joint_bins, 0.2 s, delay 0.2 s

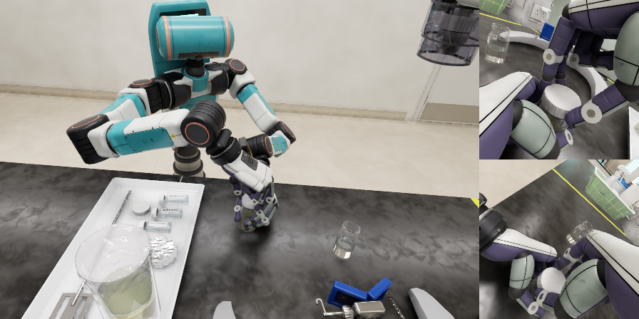R joints 110 50 -76 81 97 -75 -8, 655 -229 87, 0 -1 -100, 77 64 0, 28, tips 29 21 121, 21 69 123, 0 60 122, -8 29 64, -17 31 56. L joints 74 -1 -56 84 23 -53 104, 659 -253 36, 16 -89 -43, -99 -17 -1, 12, tips 18 -30 119, 24 -57 120, 6 -57 121, -8 -28 61, -18 -31 56. Torso joints 225. Camera 996 -593 557, -59 55 -58, 66 75 4

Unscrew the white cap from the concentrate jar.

125 123 134 114 141 119 97 41 128 128 128 129 130 129 129 130 129 128 128 128 128 128 128 133 133 125 122 157 141 104 0 128 127 128 128 126 129 128 128 128 128 128 128 128 128 128 128
